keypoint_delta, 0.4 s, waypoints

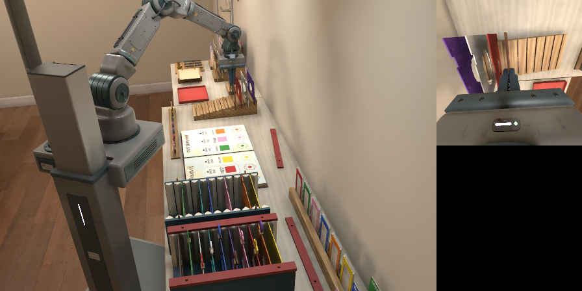R 25 703 1700, 0 100 0, -99 0 -13, 2. Base. Camera 847, -3 52 85, 100 5 0

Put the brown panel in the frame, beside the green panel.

R500486500496500498505500500 B500500500
